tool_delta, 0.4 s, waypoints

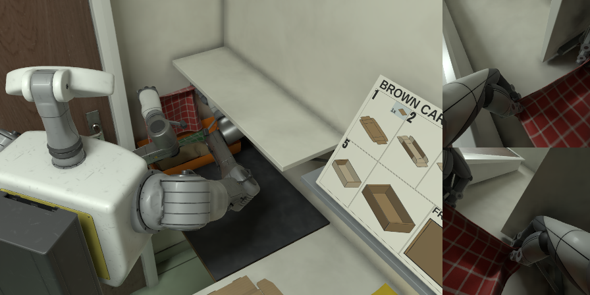R -102 844 1393, -58 7 81, -4 -100 5, 0, tips 17 41 135, 26 54 136, 6 52 136, -11 51 131. L -267 843 1299, -33 51 79, 20 86 -47, 0, tips 17 -42 135, 25 -53 135, 7 -53 136, -11 -51 132. Base. Camera 1108, 0 64 77, 100 1 0

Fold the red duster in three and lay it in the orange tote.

R499496503506499501500t502518494i497489496m499494497r500500500 L499504506499500500500t502483494i498508497m499506497r500500500
